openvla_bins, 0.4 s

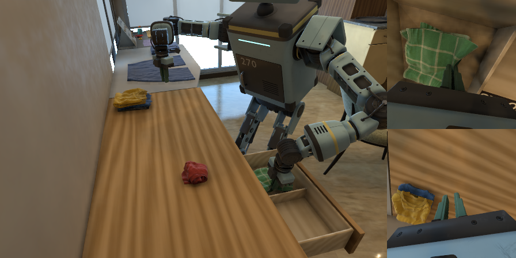R -147 -256 1233, 4 84 55, 70 36 -61, 15. L 332 232 980, -1 74 68, 23 66 -71, 3. Base. Camera 1445, -4 -84 -55

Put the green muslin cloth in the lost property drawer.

128 128 128 128 128 128 35 129 136 129 128 128 128 8 128 128 128
